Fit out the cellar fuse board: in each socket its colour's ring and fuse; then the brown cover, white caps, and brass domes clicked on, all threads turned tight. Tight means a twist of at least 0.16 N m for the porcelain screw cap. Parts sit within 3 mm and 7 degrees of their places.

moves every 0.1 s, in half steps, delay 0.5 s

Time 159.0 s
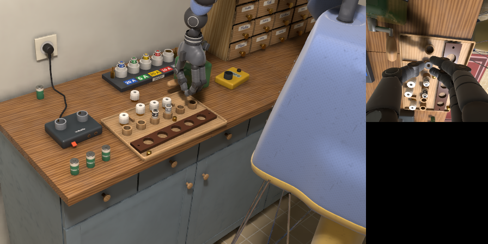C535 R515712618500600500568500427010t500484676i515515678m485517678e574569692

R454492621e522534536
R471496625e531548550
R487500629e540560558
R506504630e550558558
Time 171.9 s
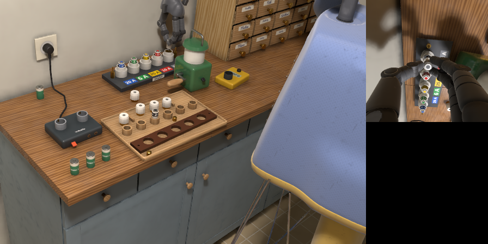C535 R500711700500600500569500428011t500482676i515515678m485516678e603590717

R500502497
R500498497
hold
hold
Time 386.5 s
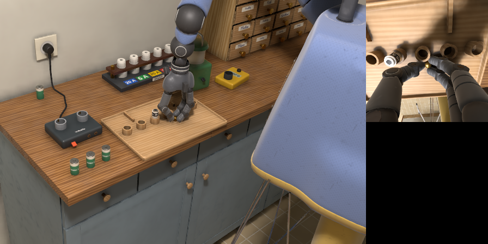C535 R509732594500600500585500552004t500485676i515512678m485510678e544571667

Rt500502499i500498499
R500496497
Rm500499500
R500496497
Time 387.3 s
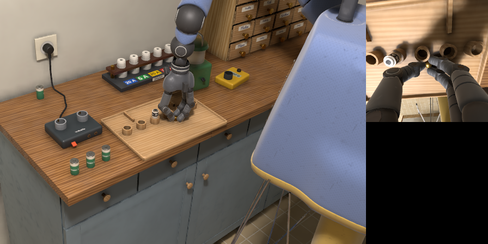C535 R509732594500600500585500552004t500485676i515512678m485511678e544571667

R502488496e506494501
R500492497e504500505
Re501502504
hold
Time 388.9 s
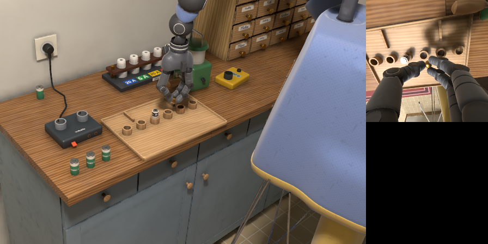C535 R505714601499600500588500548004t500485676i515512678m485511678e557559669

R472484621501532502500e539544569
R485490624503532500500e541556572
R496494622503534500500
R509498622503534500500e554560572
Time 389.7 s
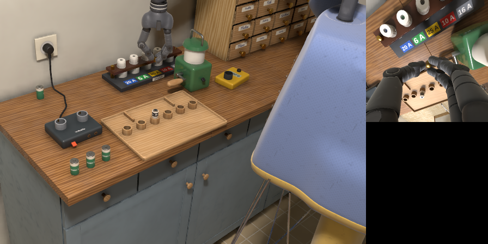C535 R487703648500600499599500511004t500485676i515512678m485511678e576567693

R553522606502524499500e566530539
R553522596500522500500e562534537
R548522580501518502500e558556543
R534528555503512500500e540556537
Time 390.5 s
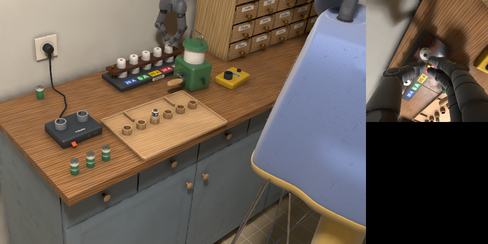C535 R501707697500600499595500469004t500485676i515512678m485511678e604583715

R500502497
R500498497
hold
hold
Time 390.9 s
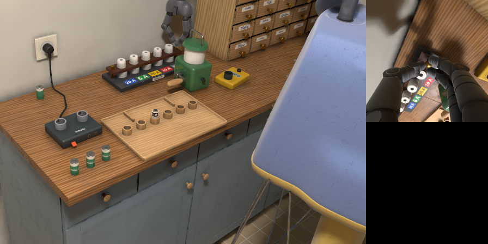C535 R507714706500600500593500463004t500485676i515512678m485511678e609592720

hold
hold
R499496496
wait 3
R500498497
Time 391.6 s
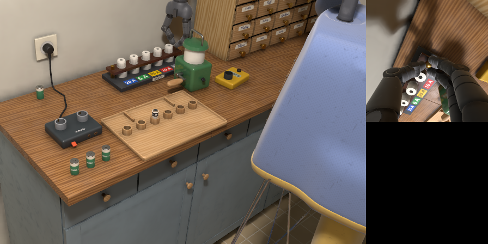C535 R507716706500600500593500463004t500485676i515512678m485511678e609592720

R500502497
R500506497
R500508497
R500506497
R500506497
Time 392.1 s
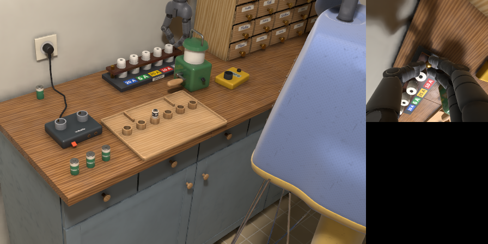C535 R506716706500600500593500463004t500485676i515512678m485511678e609592720

R500506497
R500506497
R500504497
R500504497
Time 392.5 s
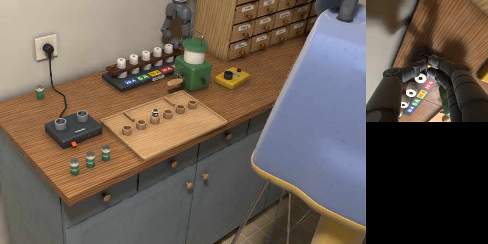C535 R506717706500600500593500463004t500485676i515512678m485511678e608593720

R500496497
hold
hold
hold
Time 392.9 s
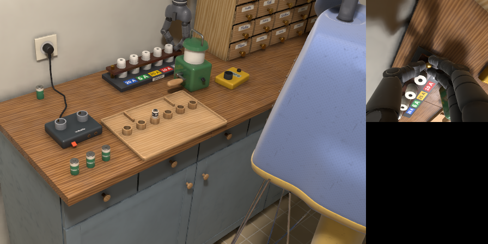C535 R506719706500600500593500463004t500485676i515512678m485511678e608594721

hold
hold
Rt500501500i500499500
R502496499t500501500i500499500m500499500
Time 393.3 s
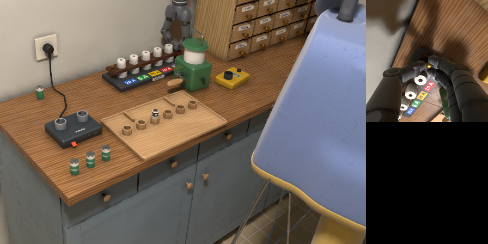C535 R506719706500600500593500463003t500486676i515512678m485511678e608594721

R502492499t500499500i500501500m500502500
R502488496t500497500i500503500m500503500
R502482496m500503500
R500478497
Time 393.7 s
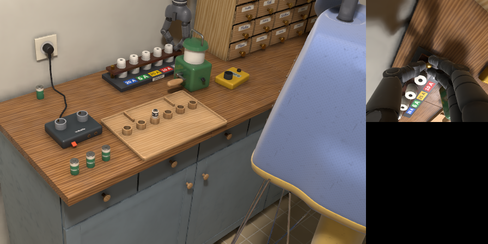C535 R506719706500600500593500463004t500485676i515512678m485511678e608594721

R500480497t500500499m500504500
R500486497t500501500i500501500m500503500
Rt500500501
Rt500499501i500501500
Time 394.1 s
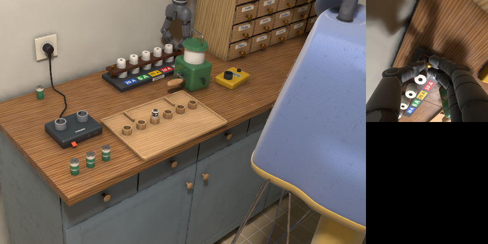C535 R506717706500600500593500463009t500483676i515515678m485513678e609594721

hold
hold
hold
Rt500505500i500496500m500495500
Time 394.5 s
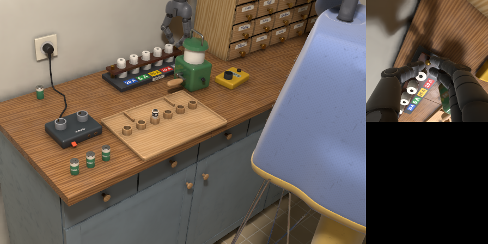C535 R506715706500600500593500463011t500483676i515516678m485516678e609592720

R500496497t500506500i500495500
Rt500506500i500495500m500494500
Rt500506500i500495500m500494500
Ri500495500m500495500
Rt500504498i500497499m500496498
Rt500517491i500487494m500486493
Rt500530482i500477488m500476488
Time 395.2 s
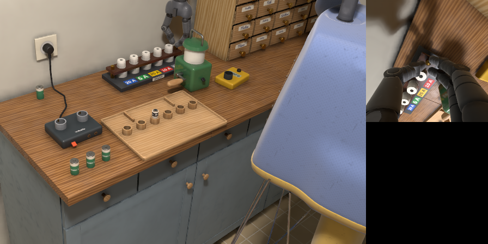C535 R506715706500600500593500463004t500487677i515513678m485513678e609592720

R502498496t500532479i500474486m500474486
R502502496t500525484i500480489m500479489
R500504497t500519488i500485492m500484492
R500506497t500513492i500490495m500489495
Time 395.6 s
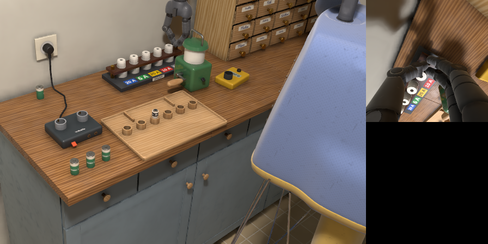C535 R506715706500600500593500463000t500492676i515508677m485507677e609592720

R500508497t500508495i500494497m500494497
R500508497t500502498i500499499m500498499
R502510499t500497501i500503501m500503501
R502514499t500502498i500499499m500498499
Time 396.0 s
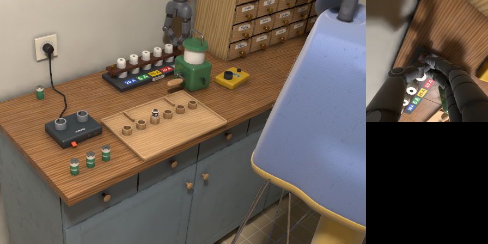C535 R506716706500600500593500463000t500497674i515504676m485504676e609593720

R503516497t500503498i500498499
R503518497t500504498i500497499m500496498
R503518497t500505499i500496499m500495498
Rt500506499i500495499m500494498
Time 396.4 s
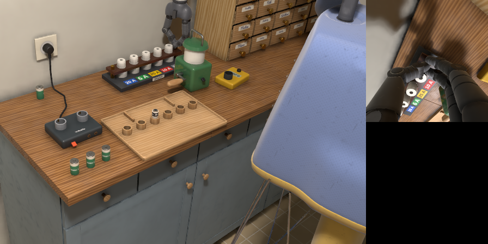C535 R506717706500600500593500463000t500495674i515506676m485505677e609594721

Rt500507498i500494498
Rt500507498i500493498m500492498
Rt500508497i500492497m500491497
R505516496
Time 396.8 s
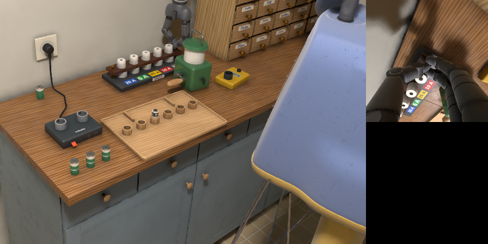C535 R506718706500600500593500463000t500496672i515506676m485505676e608594721

R505502496t500497501i500503500m500502499
R505484496t500475504i500522502m500523502
R503460497t500463504i500532502m500534501e508478494
R501434492t500466502i500531501m500532501
R492422478t500480500i500519500
R484426461t500492500
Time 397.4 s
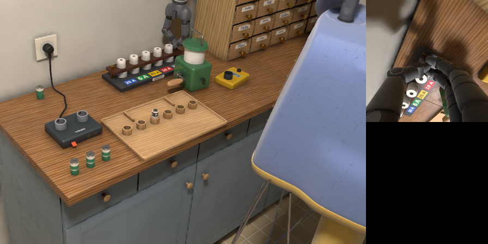C535 R506717706500600500593500463000t500496673i515506676m485506677e608594721

R469430443m500503500
R461438431e462464472
R467456441
R482478463
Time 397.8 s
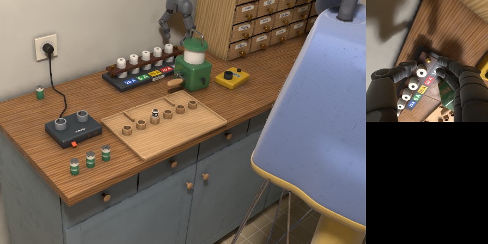C535 R506709706500600500593500463054t500461677i515537678m485537678e610590719

R496492485
hold
hold
R499496496
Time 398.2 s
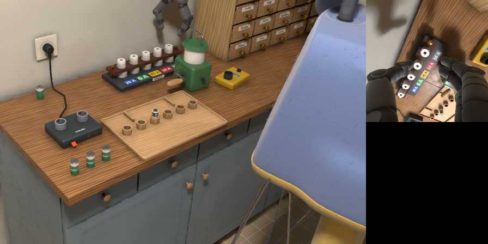C535 R499695693500600500593500463064t500456677i515542678m485542678e604581713

hold
hold
hold
hold
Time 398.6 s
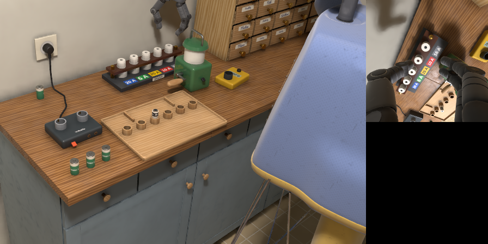C535 R499694692500600500593500463064t500456677i515542678m485542678e603580713

hold
hold
hold
hold
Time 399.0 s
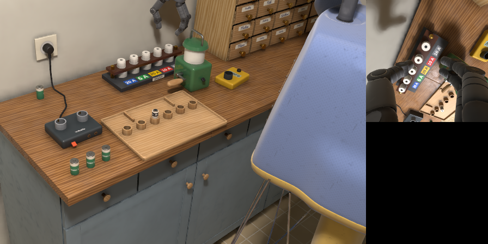C535 R498694691500600500593500463064t500456677i515542678m485542678e603580713

hold
hold
hold
hold
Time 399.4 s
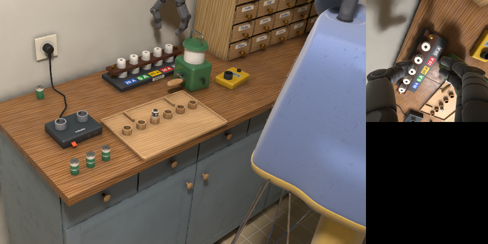C535 R498694691500600500593500463064t500456677i515542678m485542678e603580713

hold
hold
hold
hold
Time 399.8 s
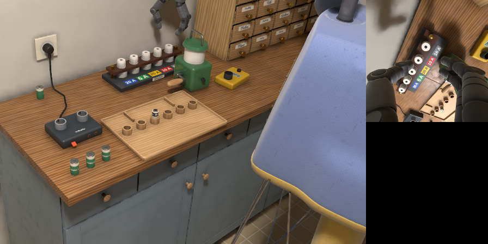C535 R498694691500600500593500463064t500456677i515542678m485542678e603580713

done
